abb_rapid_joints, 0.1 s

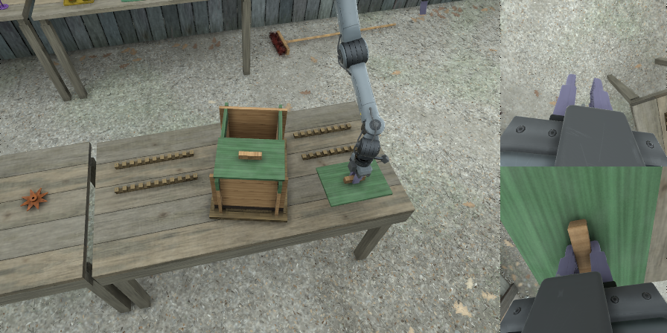R joints 23 16 63 37 27 -59 63, 316 -628 158, 0 0 -100, -50 87 0, 22. L joints 5 -7 26 105 -40 -94 13, 476 328 391, 26 0 -97, 0 -100 0, 24. Torso joints 730. Base. Camera 134 -1525 1390, -17 55 -82, 95 30 0
T_ROB_R: MoveAbsJ [23.0,16.5,63.5,36.5,26.7,-58.5,62.9], vmax, fine, tool0;
T_ROB_R: g_MoveTo 21.7;
T_ROB_L: MoveAbsJ [5.5,-7.3,26.1,104.6,-39.9,-93.5,12.9], vmax, fine, tool0;
T_ROB_L: g_MoveTo 23.7;
Set_torso [730.0];
Set_base [0.0,0.0,0.0];

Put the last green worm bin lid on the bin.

T_ROB_R: MoveAbsJ [21.6,14.5,63.5,41.8,28.4,-61.3,61.2], vmax, fine, tool0;
T_ROB_R: g_MoveTo 0.0;
Set_base [-0.1,-0.1,0.0];
